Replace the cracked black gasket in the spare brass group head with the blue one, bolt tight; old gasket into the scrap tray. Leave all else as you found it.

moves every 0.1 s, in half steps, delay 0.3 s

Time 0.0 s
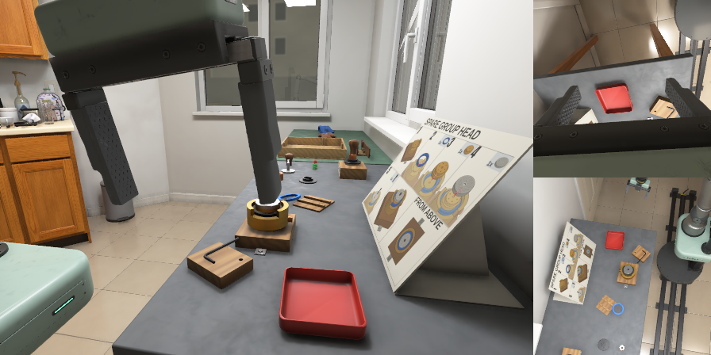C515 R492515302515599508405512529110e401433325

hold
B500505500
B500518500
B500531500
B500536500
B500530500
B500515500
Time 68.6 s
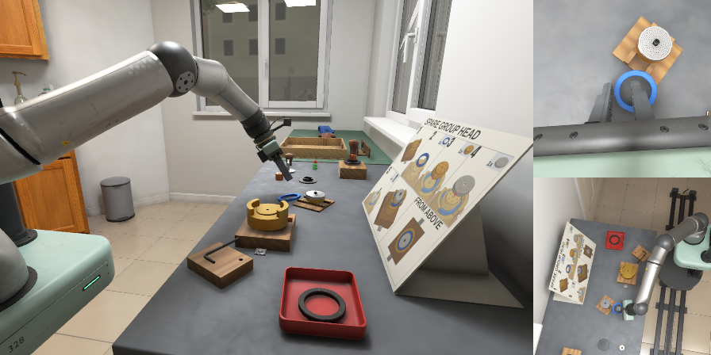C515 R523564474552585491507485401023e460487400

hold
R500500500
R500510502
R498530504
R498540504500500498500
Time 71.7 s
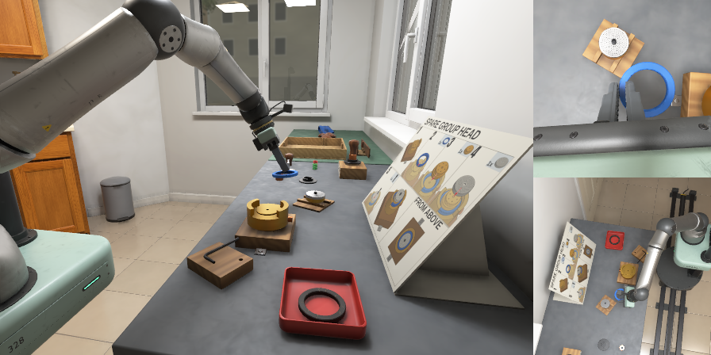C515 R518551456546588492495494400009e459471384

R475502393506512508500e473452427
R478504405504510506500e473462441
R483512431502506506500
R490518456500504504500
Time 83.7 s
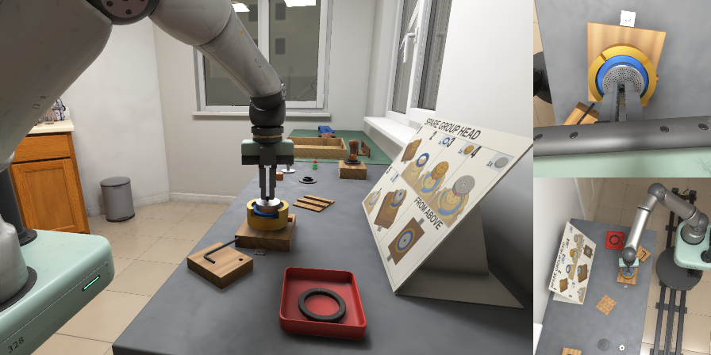C515 R506555410500600500600500492008e468467333

R500502500500608500500
R500502500500608500500
R500502500500610500500e479480527
R500502500500608502500
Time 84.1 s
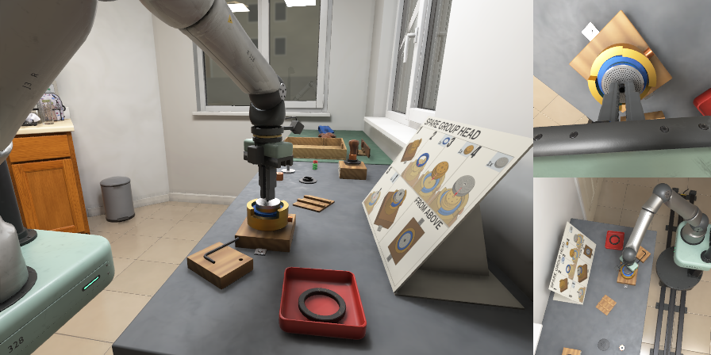C515 R506555410500600500561500421008e462460339

R500502500500608500500
R500502500500608500500
R500502500500608500500
R500502500500608500500e483490525
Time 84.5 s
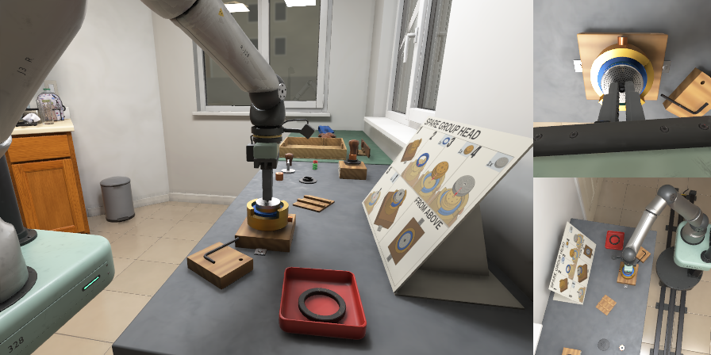C515 R506555410500600500482500402008e457455345

R500502500498608500500
R500502500500608500500
R500502500500608500500
R500502500500606500500e485494521
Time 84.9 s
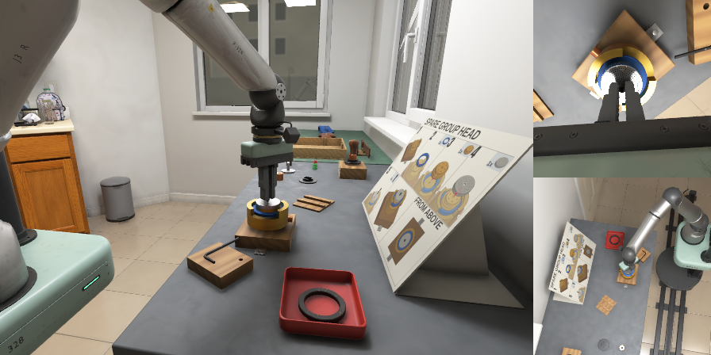C515 R506555409500600500415500448008e452452352

R500502500498600500500
R500502500498562500500
R500502500500520500500
hold
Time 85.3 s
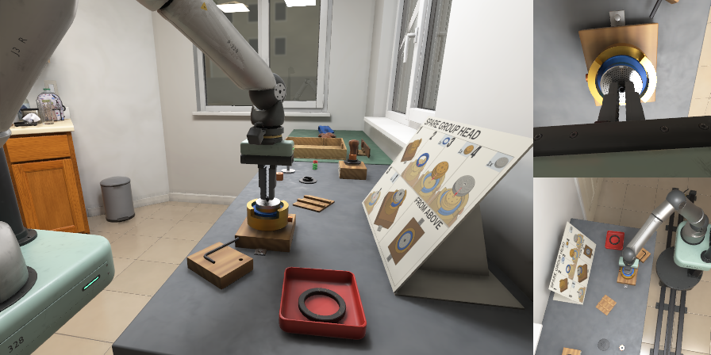C515 R506555409500600501404500528008e448450357

hold
R500502500500498500510
hold
hold
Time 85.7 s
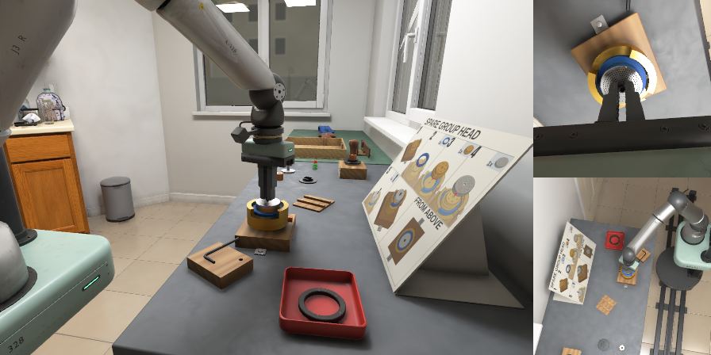C515 R506555409500600500416500554008e447450359

R500498500
R500498500500474500500
R500500500500430500500
R500500500500402500500e519508477
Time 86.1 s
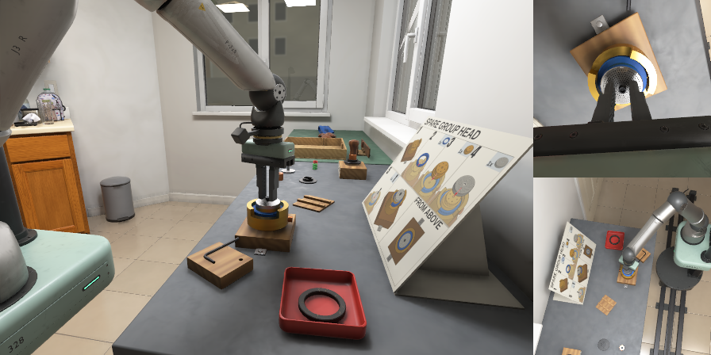C515 R506555409500600500415500553018e447450359

R500500500500394500500
R500500500500392500500
R500500500500392500500
R500500500500392500500e523514471
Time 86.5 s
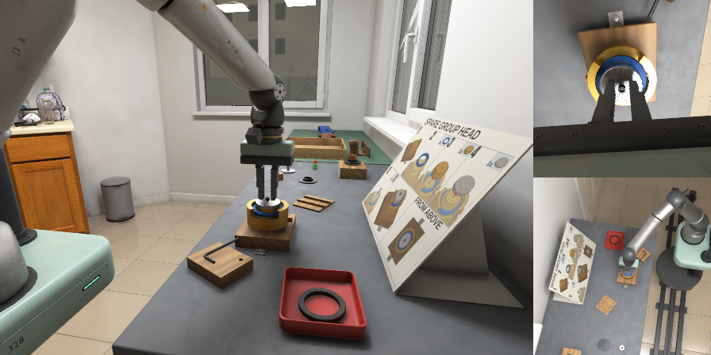C515 R506555410500600500401500511018e449450356

R500502500500392500500
R500500498500392500500
R500500500500392500500
R500500500500392500500e527520469
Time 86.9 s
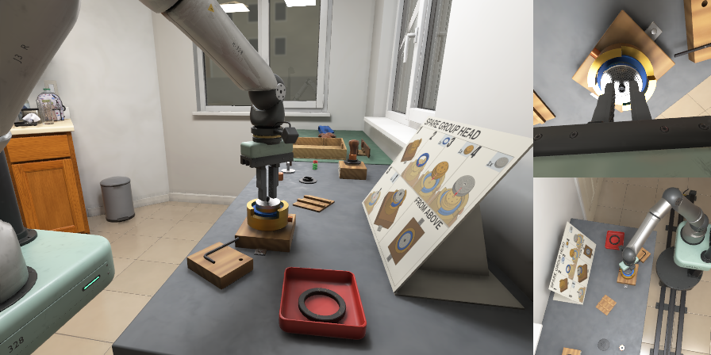C515 R506555410500600500425500433018e453453350

R500502500500392502500
R500502500500392502500
R500500500500392500500
R500500500500392500500e525526469
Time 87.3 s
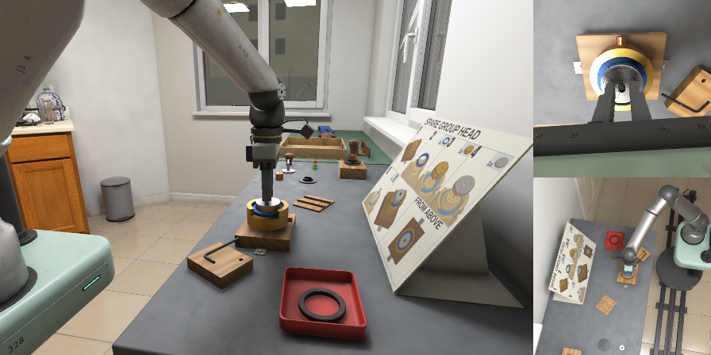C515 R506555409500600500499500400018e458456344

R500500500500392500500
R502500500500392500500
R500500500500392500500e527534473
R500502500500392500500
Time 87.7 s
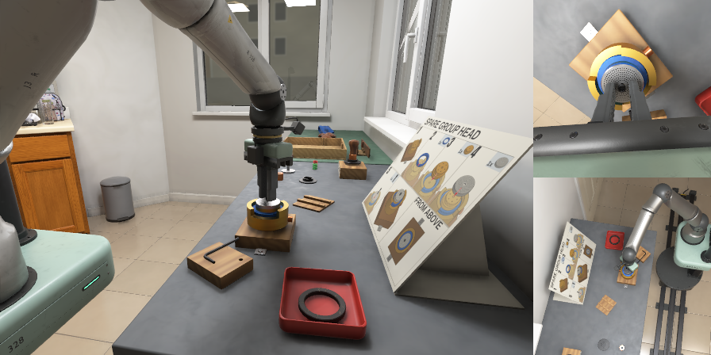C515 R505555409500600500574500433018e463461338

R500502500500392500500
R498500500500392500500e525536477
R500500500500392500500
R500500500500392500500e525540481
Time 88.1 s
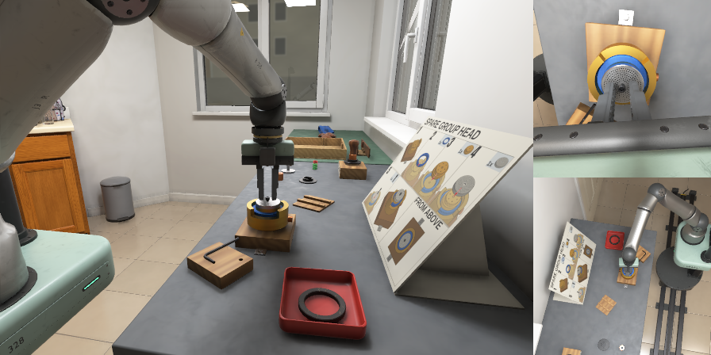C515 R506555409500600500600500510018e469469332

R500500502500392500500
R500502500500392500500
R500502500500392500500e519538487
R500500500500392500500
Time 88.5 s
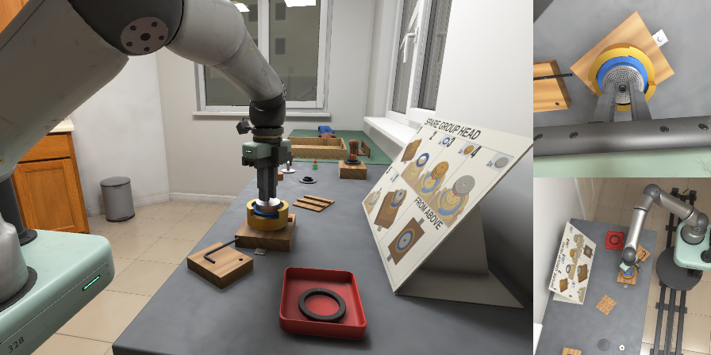C515 R506555409500600500560500580018e474477327

R500500500500392500500e517536489
R500500500500416500500
R502502500500460500500
R500500500
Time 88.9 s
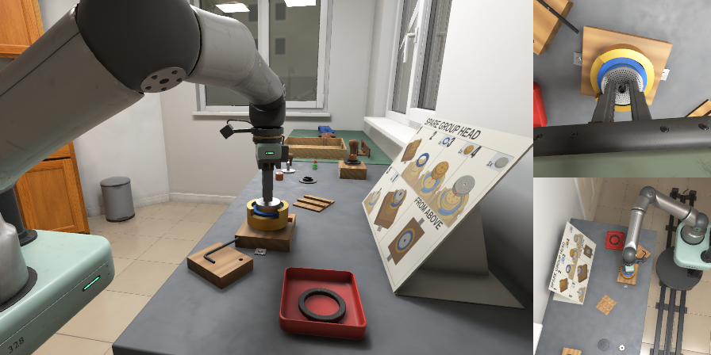C515 R506555409500600500481500598018e478485324

hold
hold
R500500500500500502482
hold
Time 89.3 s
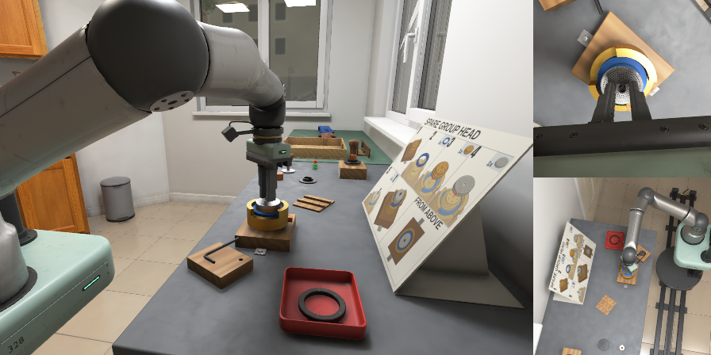C515 R506555409500600500445500584018e480488323

hold
hold
R500500500500526498500
R500500500500570498500e490478504
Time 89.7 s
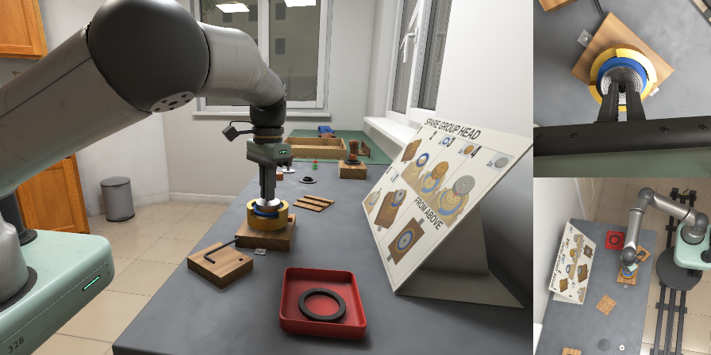C515 R506555409500600500445500584009e480489323

R500500500500598500500
R500500500500608500500e484466509
R500500500500610500500
R500500500500608500500
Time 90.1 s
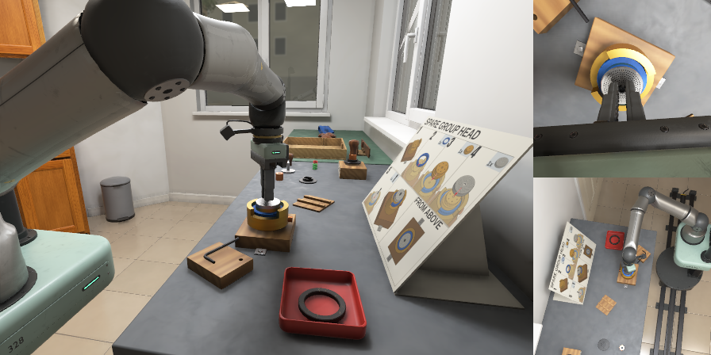C515 R506555409500600500477500597009e479486324

R500500500500608500500e481464515
R500500500500608500500
R500500498498608500500
R500500498498608500500e477468521
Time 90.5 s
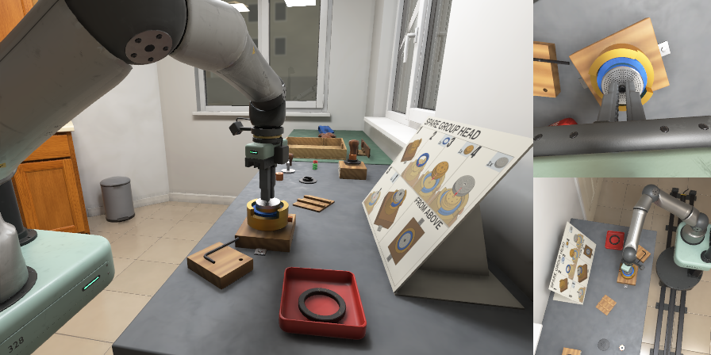C515 R506555410500600500557500582009e475478326

R500500498500608500500
R500500500500608500500
R500500500498608500500e477468527
R500500498498608502500
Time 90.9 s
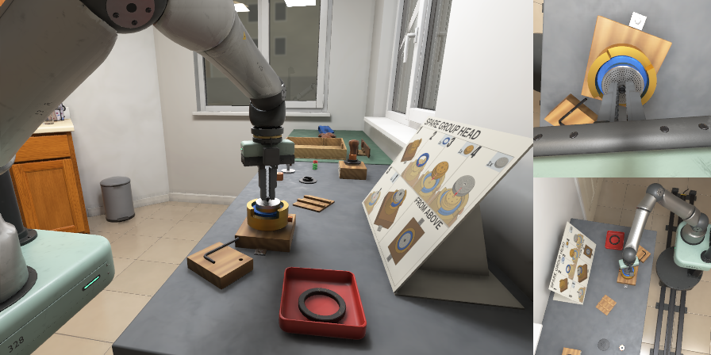C515 R506555410500600500599500512009e470470331

R500500498500608500500
R500500498500608500500
R500500500500608500500e477478527
R500500500498608500500
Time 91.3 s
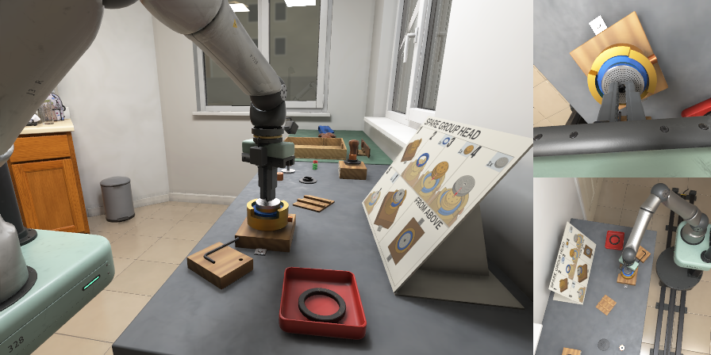C515 R506555410500600500576500435009e465463336

R500500500500608500500
R500500500500608500500e477482527
R500500500500608500500
R500500500500608500500
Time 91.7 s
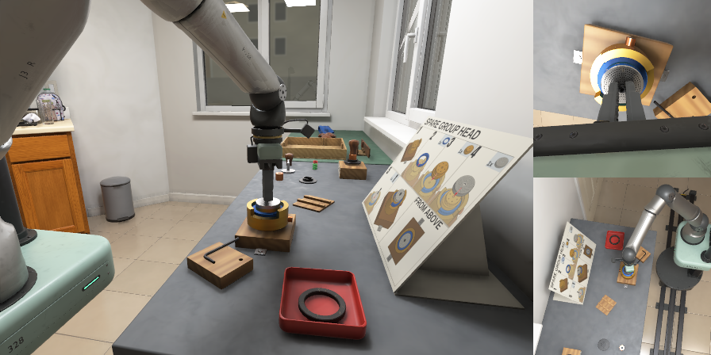C515 R506555410500600500513500401009e459457343

R500500500500608500500
R500500500498608500500e483490523
R500500500498608500500
R500500500500608500500
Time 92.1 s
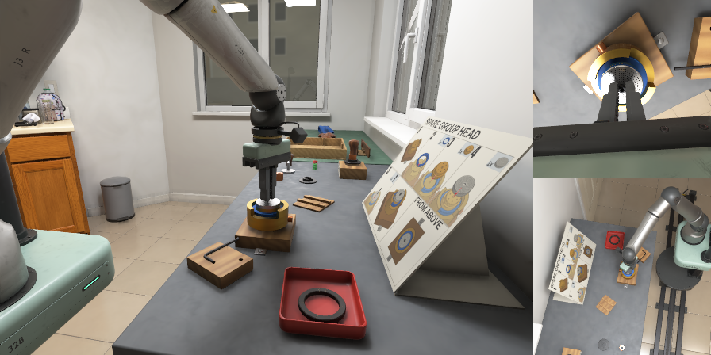C515 R506555409500600500428500431009e454453349

R500500500500608500500
R500500500500608500500
R500500500500584500500
R500500500500540500500
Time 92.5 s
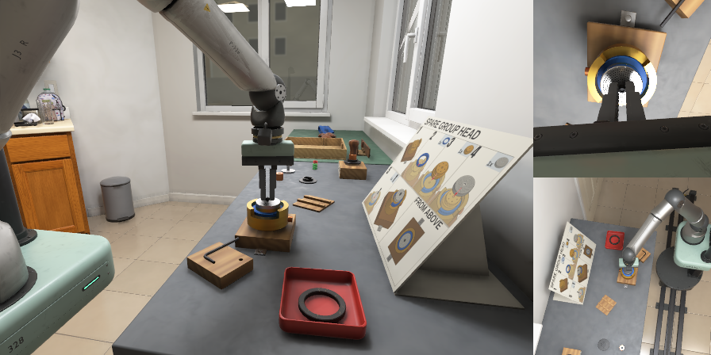C515 R506555409500600500400500507009e450451355

hold
hold
R500500500500498500510
hold
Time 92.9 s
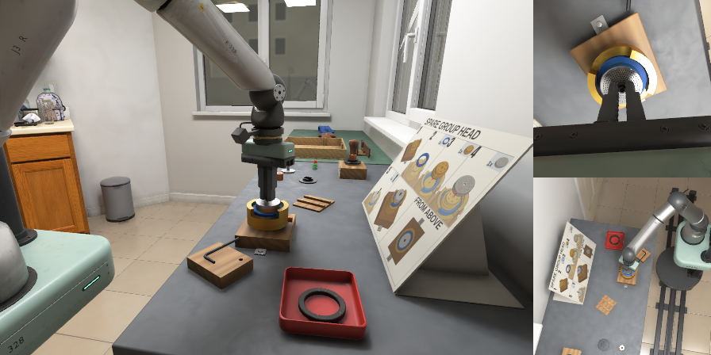C515 R506555409500600500416500554009e447450359

R500500500500492500500
R500500500500454500500e511504484
R500500500500412500500
R502500498500396500500
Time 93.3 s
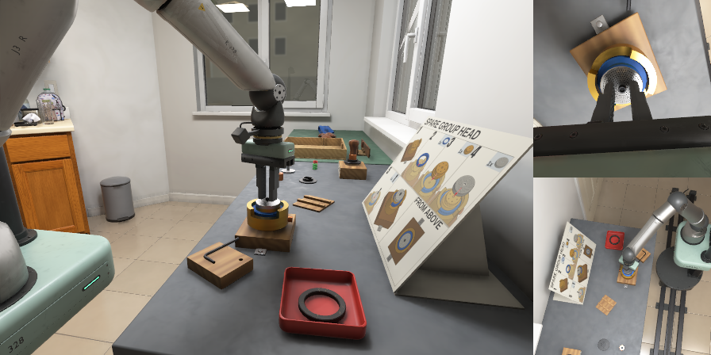C515 R506555409500600500415500552019e447450359

R500500500500392500500
R500500500500392500500e521510471
R500500500500392500500
R500502500500392500500
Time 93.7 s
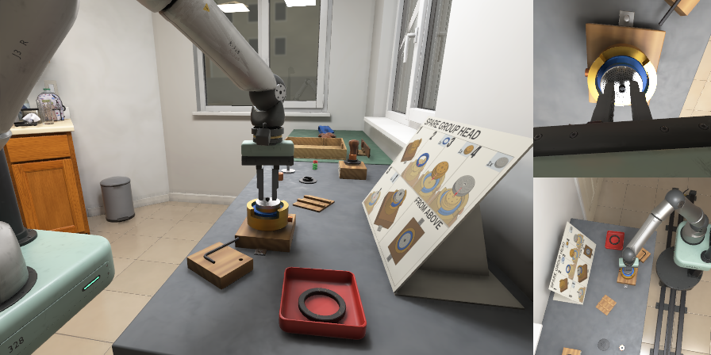C515 R506555409500600500400500490019e449451356

R498500500500392500500
R500500500500392502500e525518469
R500500500500392502500
R500502500500392500500
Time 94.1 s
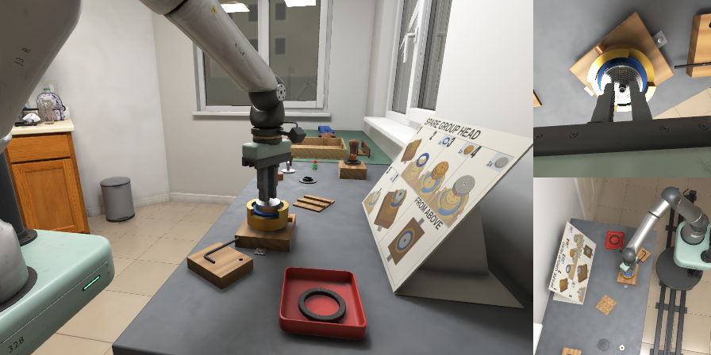C515 R506555410500600500441500419019e453453350

R500500500500392500500e525522469
R500500500500392500500
R500500500500392500500
R498500502500392500500e529528471
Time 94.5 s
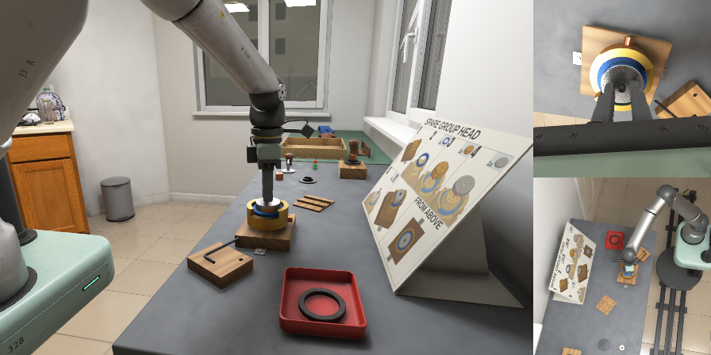C515 R505555410500600500520500402019e458457343

R502502500500392500500
R502502498500392500500
R498500500500392500500e525536475
R500500500500392500500
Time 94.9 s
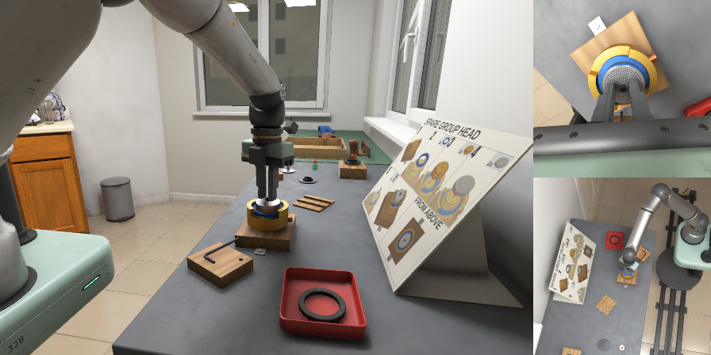C515 R506555409500600500586500449019e464462337

R500500500500392500500
R498500502500392500500e527538479
R500502500500392500500
R502502498500392500500
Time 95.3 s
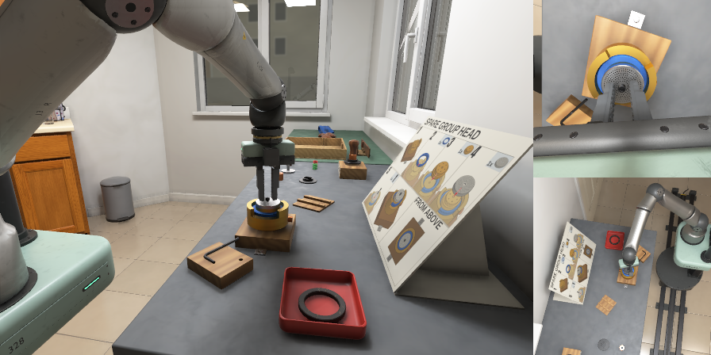C515 R506555409500600500595500530019e470470331

R498500500500392500500e521538487
R498500502500392500500
R500500500500392500500e520540489
R500500500500392500500
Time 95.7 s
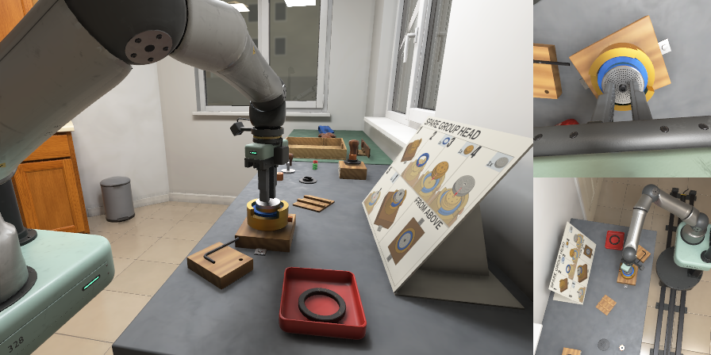C515 R506555409500600500542500591019e475478326

R502502500500398500500
R500500500500438500500
R500500500500480500500
hold
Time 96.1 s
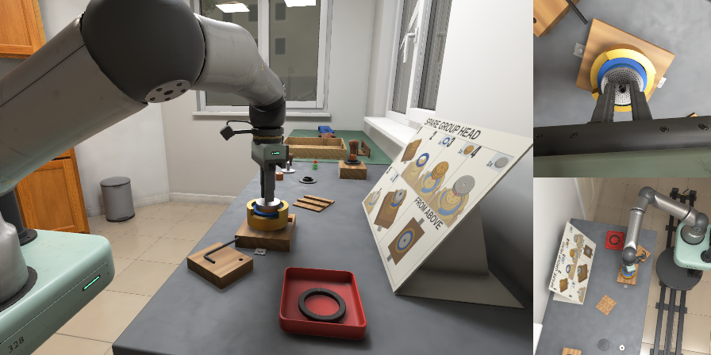C515 R506555409500600500461500592019e479486323

hold
R500500500500500500481
hold
R500500500
